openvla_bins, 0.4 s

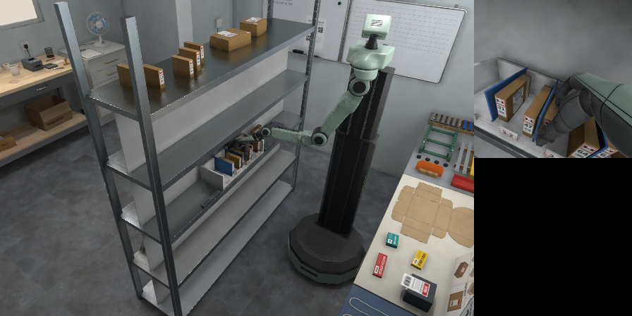R 11 -24 2337, -32 89 34, -83 -43 35, 81, tips 19 -1 151, 27 50 77, 5 146 146, -13 45 71. Base. Camera 1440, 1 -81 -58

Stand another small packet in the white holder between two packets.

128 128 128 128 128 128 215 126 117 124 128 128 128 128 127 129 128 128 128 128 128 128
